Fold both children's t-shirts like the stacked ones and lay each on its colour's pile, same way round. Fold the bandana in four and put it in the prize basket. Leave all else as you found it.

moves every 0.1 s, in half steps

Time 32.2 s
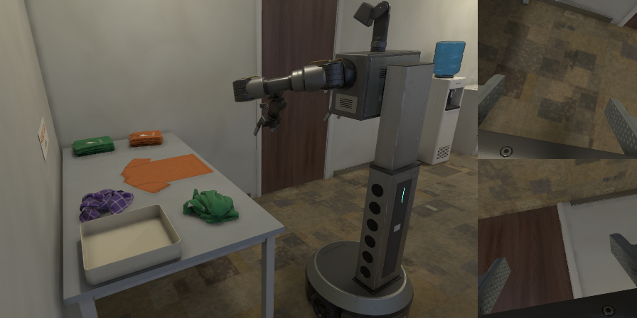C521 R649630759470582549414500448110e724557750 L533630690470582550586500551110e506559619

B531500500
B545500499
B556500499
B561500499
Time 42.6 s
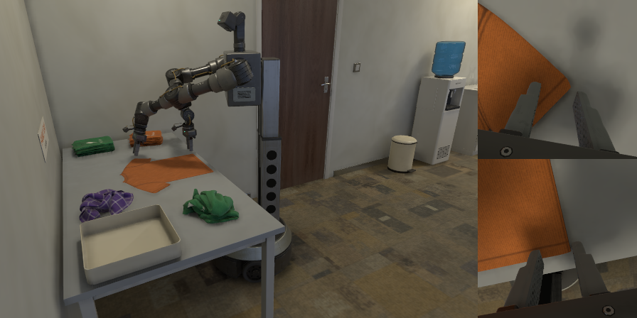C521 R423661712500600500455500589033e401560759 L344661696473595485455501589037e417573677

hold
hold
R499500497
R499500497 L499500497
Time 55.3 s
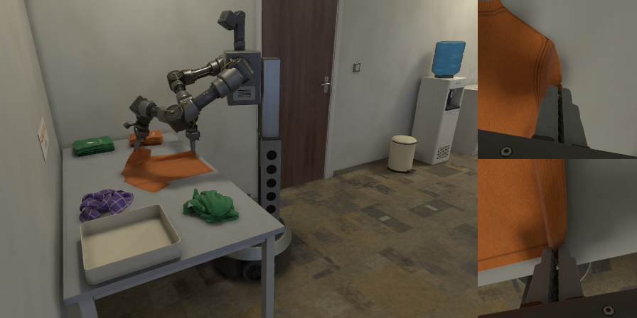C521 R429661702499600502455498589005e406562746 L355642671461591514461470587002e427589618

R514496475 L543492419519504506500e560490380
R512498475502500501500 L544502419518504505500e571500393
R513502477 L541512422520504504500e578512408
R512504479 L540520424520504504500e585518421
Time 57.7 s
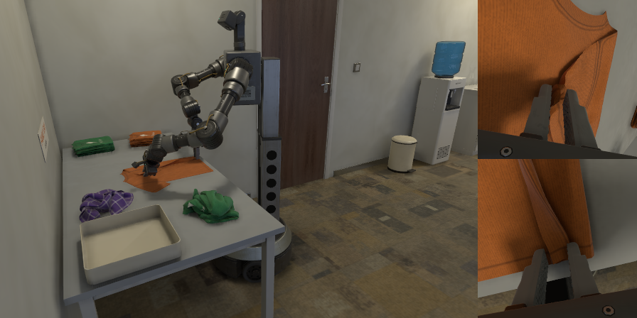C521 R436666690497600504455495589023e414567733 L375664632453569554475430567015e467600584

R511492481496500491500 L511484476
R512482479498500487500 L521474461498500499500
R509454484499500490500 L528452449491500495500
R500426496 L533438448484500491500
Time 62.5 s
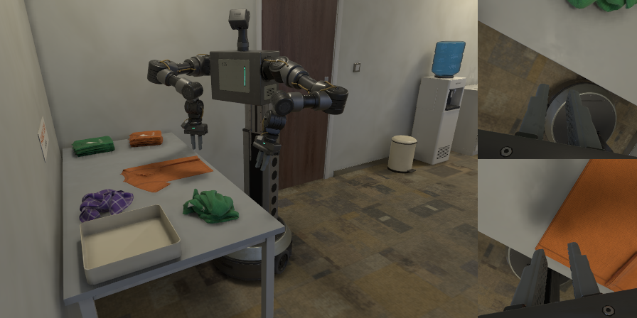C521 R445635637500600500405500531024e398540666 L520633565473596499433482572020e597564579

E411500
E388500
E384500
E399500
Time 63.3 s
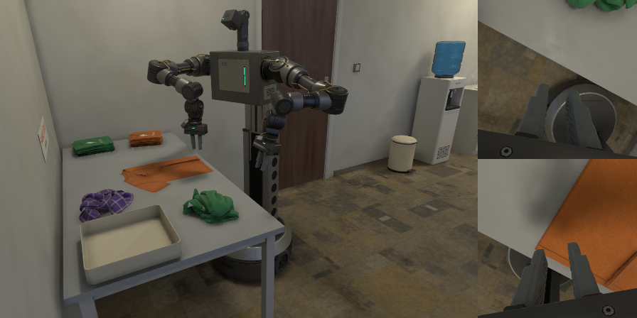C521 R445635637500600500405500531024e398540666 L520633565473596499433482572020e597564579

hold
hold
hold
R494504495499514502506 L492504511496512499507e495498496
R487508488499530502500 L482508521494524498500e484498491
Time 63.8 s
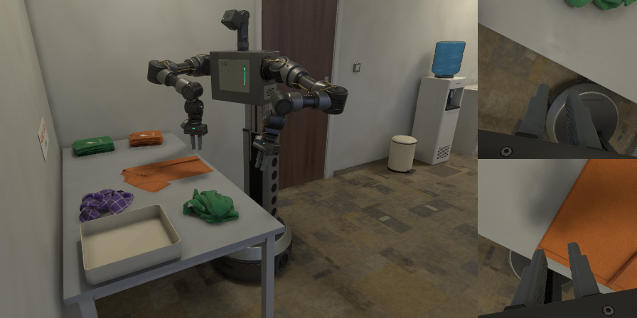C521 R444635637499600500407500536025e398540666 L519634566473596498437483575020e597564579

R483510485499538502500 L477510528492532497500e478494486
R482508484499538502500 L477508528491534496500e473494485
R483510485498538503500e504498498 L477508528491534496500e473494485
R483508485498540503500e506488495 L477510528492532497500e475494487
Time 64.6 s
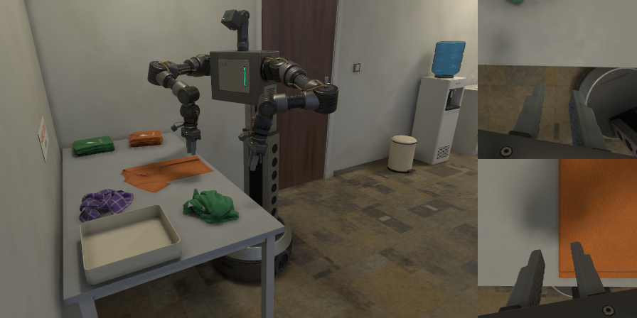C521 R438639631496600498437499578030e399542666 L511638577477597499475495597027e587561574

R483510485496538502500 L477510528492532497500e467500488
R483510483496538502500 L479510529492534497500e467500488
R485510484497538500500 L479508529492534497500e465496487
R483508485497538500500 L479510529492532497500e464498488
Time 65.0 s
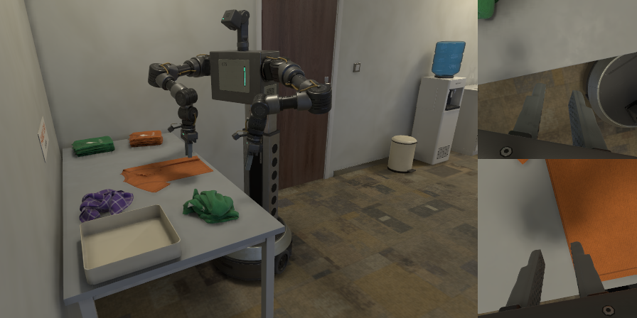C521 R434641627494600497460501591030e399544666 L506640583478598499497501600027e580561571

R483510485496538502500 L477510528494532498500e462504491
R482508484496538502500 L477510528495532496500e463502490
R485510484496538502500 L478510526492534497500e458496489
R483508485494538501500 L478508526492532497500e457498491
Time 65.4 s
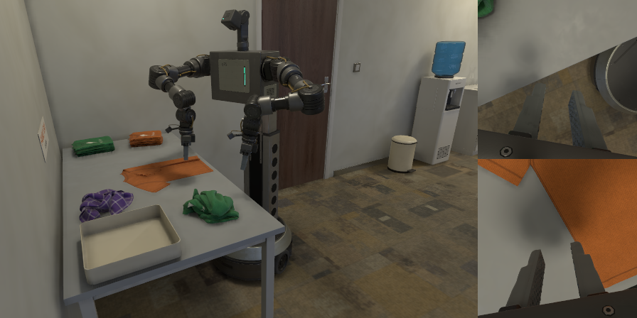C521 R431643624492600496485503599030e399547666 L502642588480598499520505598027e572561569

R483510485494538501500 L479508529494534498500e460500493
R483510485494538501500 L477510531495532496500e456500492
R483510485494538501500 L479510529495532496500e453496493
R485510484494538501500 L477510528494532498500e452496494
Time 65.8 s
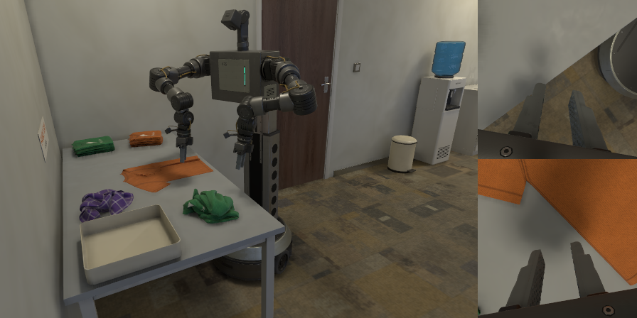C521 R428645621491599495511506599030e399550666 L498644593482598499541508591027e563561568

R482508484494538501500 L478510526494534498500e455500497
R485508484494538501500 L477510528495534496500e454508498
R485508487494538501500 L480510527495532496500e451500499
R485510484494538501500 L479510529495532496500e447494498
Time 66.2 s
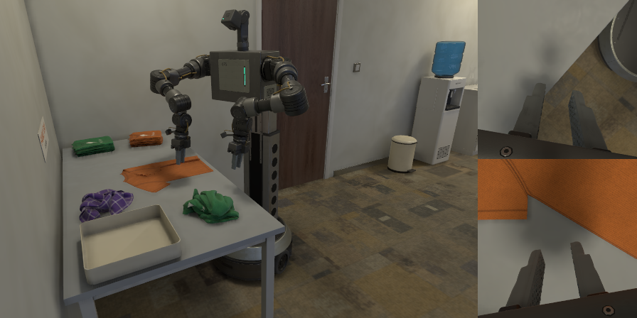C521 R425646618489599494536510593030e400552666 L494646599484599500560510579027e555561567

R482510484493538500500 L477508528494534498500e448492499
R482510484493538500500 L477508528494534498500
R483510485493538500500 L480510527495534496500
R486510485494536501500e507504498 L480510527495532496500
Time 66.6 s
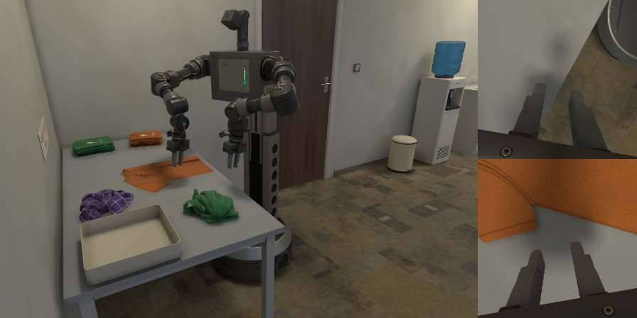C521 R421649615487599493559514580030e400555666 L489648604486599499577512563027e545561568

R485508484493538500500e508494493 L479510529495532496500
R482508484493538500500 L479510529495532496500e448498506
R483508485493538500500 L477510528497534498500e445484507
R485510487493536500500 L477510528497534498500
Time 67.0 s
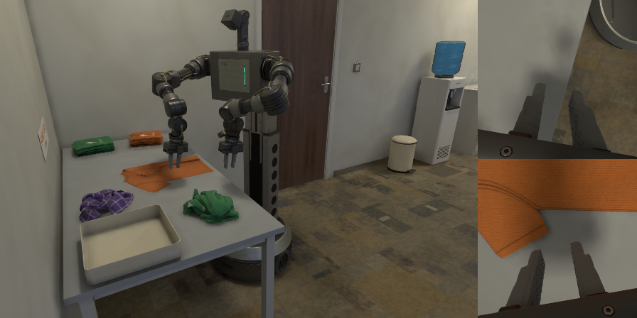C521 R418650612485599492577517561030e402555665 L485650610487599500589511543027e535561569

R485510484493538500500 L477510528497534498500
R485508484493536500500 L478508526495532496500
R485510484493538500500 L480510527495532496500
R483510485491538498500 L479510529497534498500
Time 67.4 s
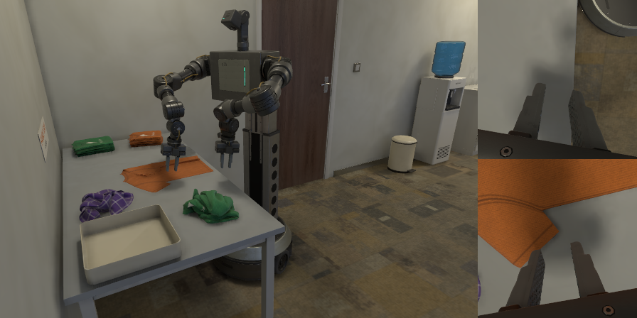C521 R415652609483598491590519539030e404559665 L481652615490599499597510522027e525561572

R483510485491538498500 L479510529497534498500
R483508485491536498500 L477510528497532498500
R483510485490536500500 L477510528497532498500
R482508484490538500500 L478510526497532498500
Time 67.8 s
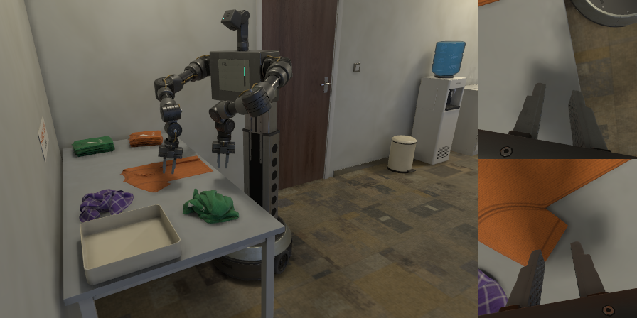C521 R411654606481598490597520514030e405562665 L476654621491600499600509499027e517563575

R485510484491538498500 L477508528497534498500
R485508484491538498500 L479508529498534496500
R485510484491536498500 L480510527498534496500
R483508485491536498500 L480510527498534496500
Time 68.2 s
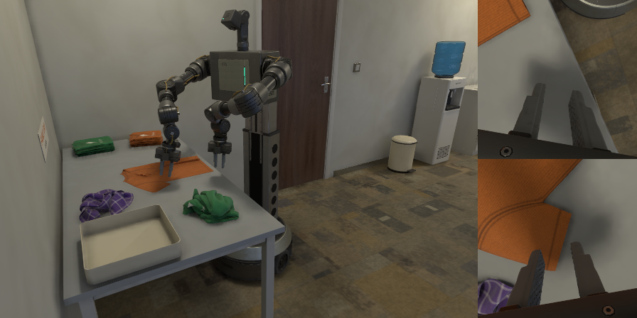C521 R408656603480597489597519487030e407565664 L472656626493600500597506476027e509565579

R483510485491536498500 L477510528498534499500
R485508484488538499500 L477510528498534499500
R485510484488538499500 L479510529498532499500e462500524
R483510485490536497500 L479510529498532496500
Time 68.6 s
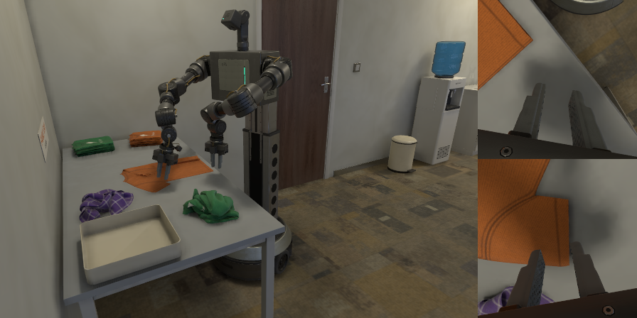C521 R405658600478597488591516462030e410567664 L468658632495600500589505455027e503566584

R483510485490536497500 L477508528498534496500
R483508485490538497500 L477510528500534497500
R485508484490538497500 L478510526500534497500
R485510484490536497500 L480510527500532497500
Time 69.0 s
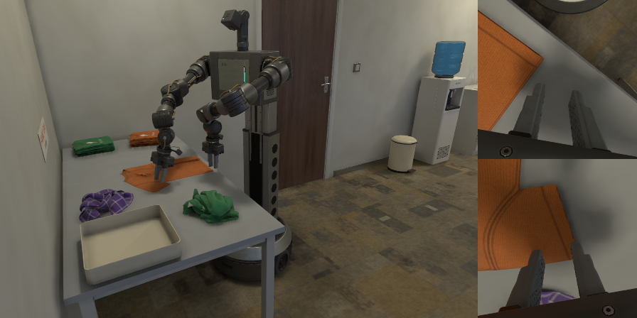C521 R402660597477596487579511439030e414570662 L464660637497600500576502435027e496566589

R485510484488536499500 L479510529498534499500
R485510484488536499500 L479510529498534499500
R483508483488536499500 L477510528500534497500
R484508481488536496500 L479510529500532497500
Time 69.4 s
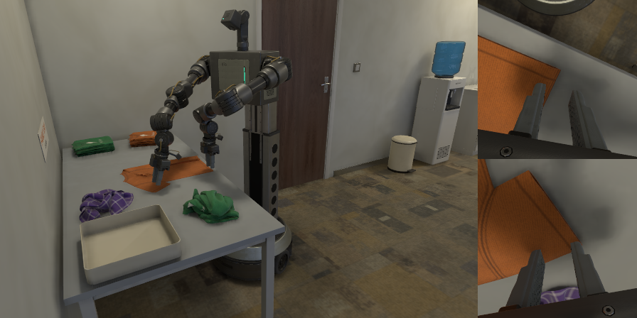C521 R398662594474596486561505421030e421571660 L459662642499600500559501420027e489567595

R484506481487536498500e555502483 L481508526500532497500
R486508485490534497500e525502493 L482508524500530497500
R489508494496522499500e499504502 L485504517501520498500
R493506502498510499500 L491502508500508500500
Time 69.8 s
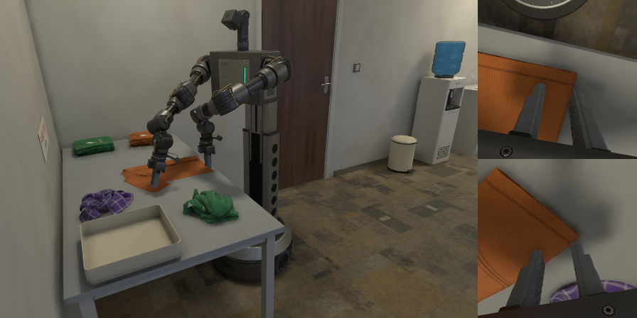C521 R396663592473595486545499411030e428572658 L456663647500600500545500411027e484567600

R497500498
hold
L503500500
hold
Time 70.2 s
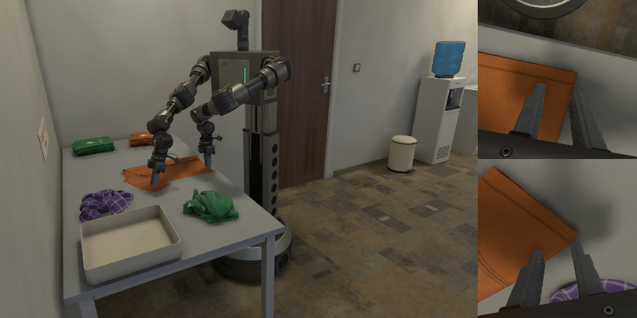C521 R396663591473595485545499411030e427572658 L456663647500600500545500411027e484567600

R500502500 L502502501
R498516499497500508500e493520510 L506518505
R500530497495500514500e487540520 L511534508
R504530498494500511500e489536519 L510532510
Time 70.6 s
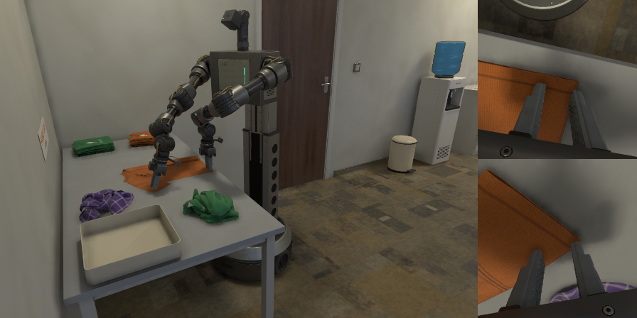C521 R396667591468593483545499411030e426576660 L458667648500600500545500411027e485570601

R502512497496500505500
hold
R500498500 L500500500
hold
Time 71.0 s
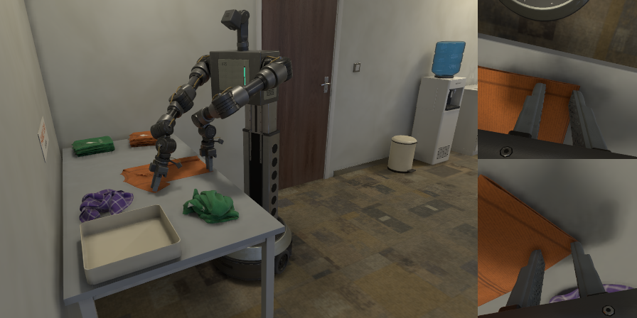C521 R396668591467593482545499411030e425578661 L458668648500600500545500411027e485571602

R500500500
hold
hold
R500502500 L500502500
R498504499 L500504500
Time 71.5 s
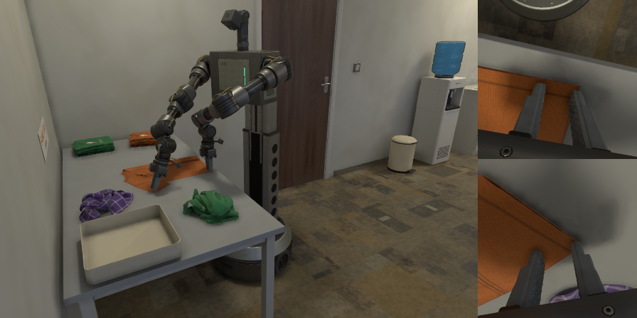C521 R396668591467593482545499411030e426578661 L458669648500600500545500411027e485571602

R498506499 L500506500
R498506499 L500506500
R497508500 L500508500
R497508500500500500496 L500508500500500500497
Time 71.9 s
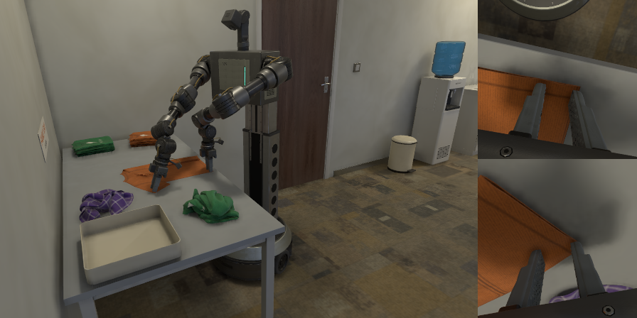C521 R396668591467593482545499411030e428577660 L458669648500600500545500411027e485572602

R499506502 L500506500
R498506503500500500490 L500506500501500498495
R495508504 L499506502
R496508505500500500497 L499506502500500500497
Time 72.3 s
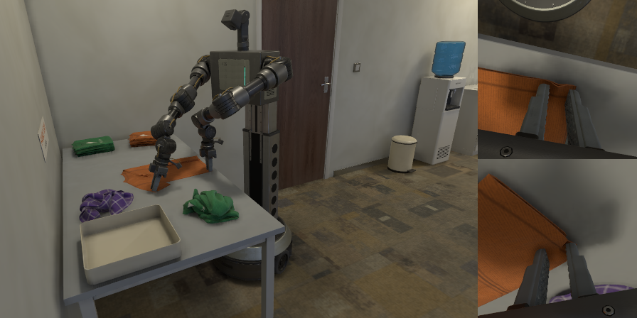C521 R396668591467593482545499411020e427577660 L458669648500600500545500411020e485572602

R495508506
R495508506501500498496 L499506502500502500496
R494508508 L498506503
R495508506501500498496 L498506503498500499497
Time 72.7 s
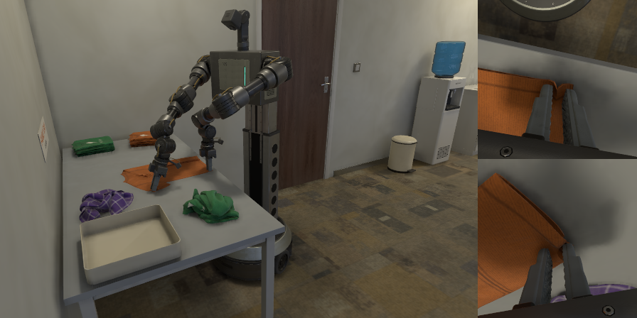C521 R395668591467593482545498411010e425578661 L457669649500600500544500410010e485572602

R495508506
R497506508502500501495 L499506504500500500495
R496508509502500501495 L499506504500500500495
R495508506
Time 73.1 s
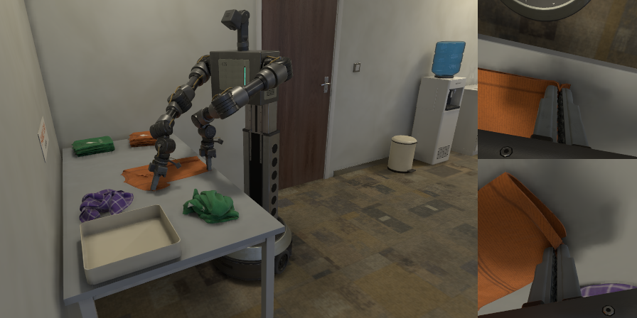C521 R395668592467593482545499411003e423578662 L457669650500600500545500411004e484572603

L499506502
L499506502501500498500
hold
hold
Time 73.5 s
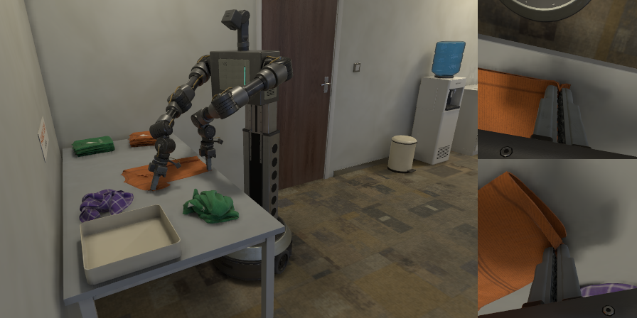C521 R395668592467593482545499411003e423578662 L457669650500600500545500411004e484572603

hold
R496506505 L499504502
R496500505500500497500e481506509 L499500502
R495480506496500492500e439508529 L499496502
R493458510491498488500e407506548 L499490502
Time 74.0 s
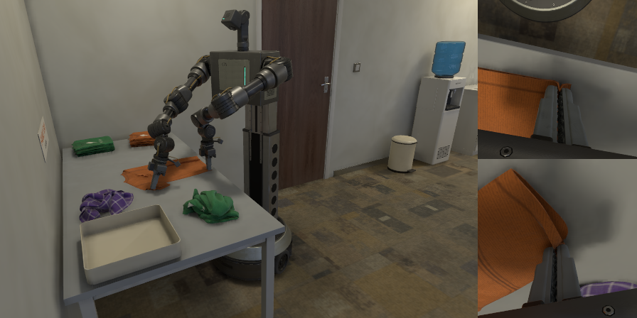C521 R394666593470593480545496411003e418579665 L457668650500600500545500411004e484572603

R490440517487498488500e393502560 L498484506
R487436528485496487500e400502565 L496480509
R483438537485496487500e405502572 L496482512497500500500
R479442542486496485500 L494482511
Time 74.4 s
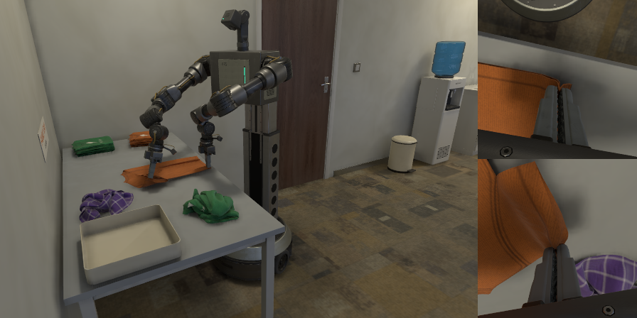C521 R392654598478593470546483413003e398580678 L456665651500600499545499411004e482570604

R476448549486496485500 L495486514
R471454556486496485500 L491486516
R468460563487496488500 L491488518498500499500
R467466565487496488500 L490488520
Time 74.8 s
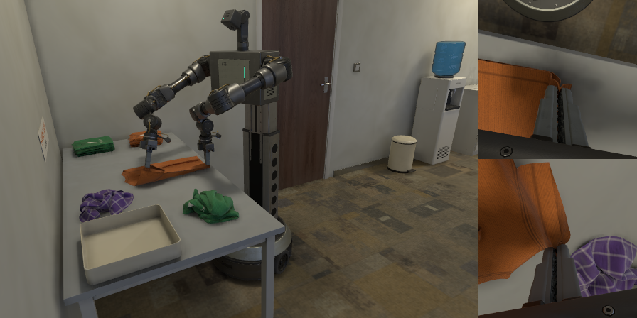C521 R387646608486592462547473416003e384581694 L455662654500600499545499411004e480568606

R466474569485496487500 L490490520
R464484573486496485500 L490494520
R464492573486496485500e456508610 L490496520498500499500
R462498571485496487500e463504607 L490498520
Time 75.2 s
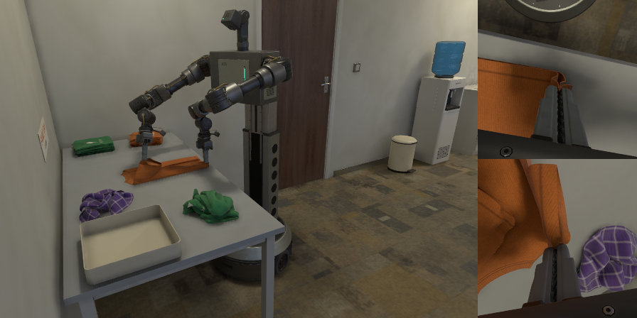C521 R379642623497588452545459421003e374583714 L453661658501600498545497411003e477567610

R465508571485496487500 L490500520
R467516568485496487500 L490504520
R468526563485496487500 L491506518
R470532557485496487500 L491508516498500499500
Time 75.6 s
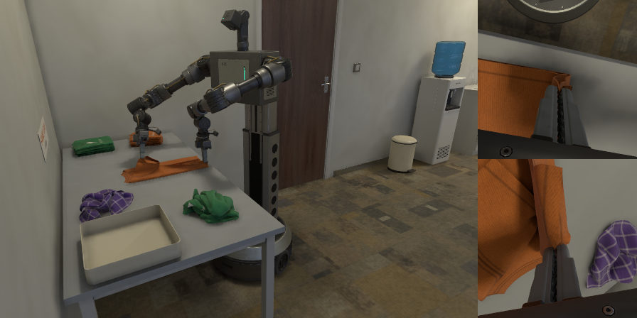C521 R373646636505582444543447427003e371585735 L451662662501600497545497411003e475568614

R474540553487498488500 L492510514
R477544545487498488500 L493512512
R481550539485496487500 L494514511
R485556531485496487500 L497516508
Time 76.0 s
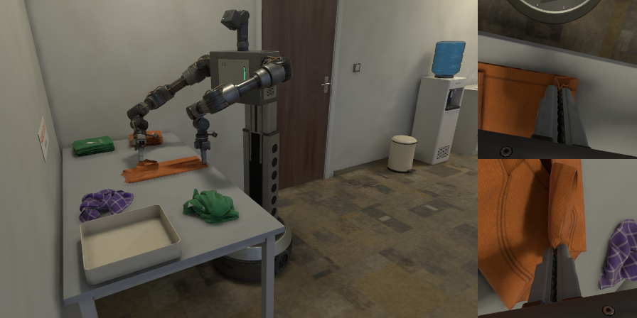C521 R368654645514576436540437433003e372589747 L449664665502600496545496411003e473570618

R491562523485496487500 L498518506498500499500
R493558512487498488500 L499516504
R498538506490498493500 L499510502
hold
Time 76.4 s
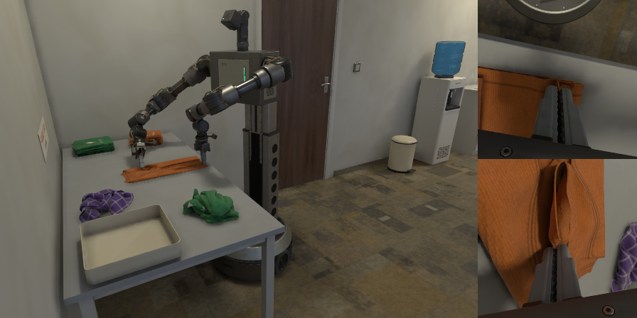C521 R367664648520570431536429439003e376594750 L449667665503600496545495411003e473572620

R500500500
hold
hold
hold
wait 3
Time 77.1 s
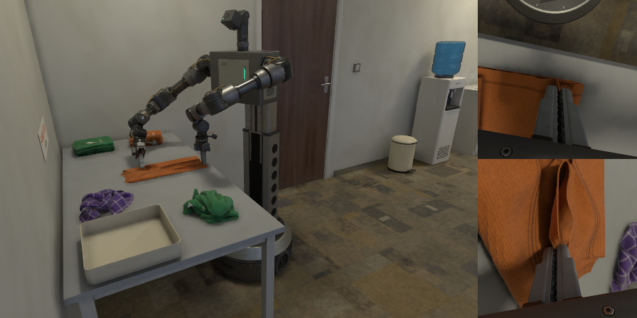C521 R367664648520570431537429439003e376594750 L449667665503600496545495411003e473572620

R500492500501500498520 L499496504500500500521
R500488500 L497492508
R496488505 L493492512
R493492512 L492494514503500502500
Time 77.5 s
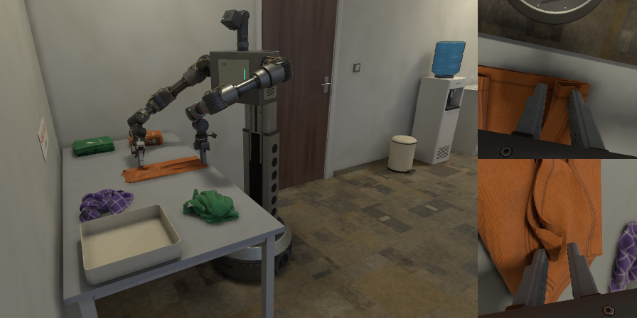C521 R367662648520570431536429439023e375593750 L448665667502600496545495411024e472571621

R484488528 L489492522508500499500
R479480542 L487484525512500497500
R471460553506502505500 L489454519509500494500
R472444554516500509500 L495428506504498498500e487442488
